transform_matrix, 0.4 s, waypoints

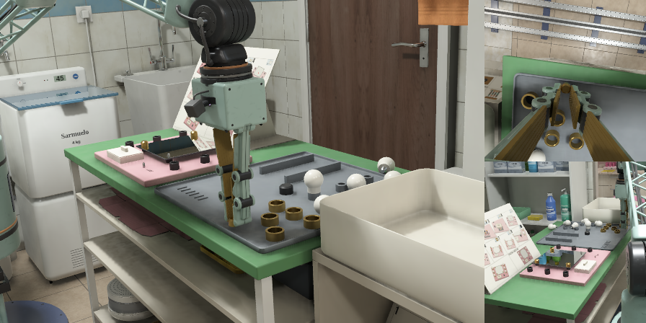R 358 -1002 46, 0 -1 -100, 0 100 -1, 18. Base. Camera -164 -1891 430, 50 82 -27, 84 -53 -7
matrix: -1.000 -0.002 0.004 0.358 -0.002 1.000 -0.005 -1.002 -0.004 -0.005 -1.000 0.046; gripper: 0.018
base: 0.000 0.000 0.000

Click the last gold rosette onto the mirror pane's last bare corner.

matrix: -0.999 -0.034 -0.002 0.369 -0.034 0.999 -0.001 -0.950 0.002 -0.001 -1.000 0.091; gripper: 0.009
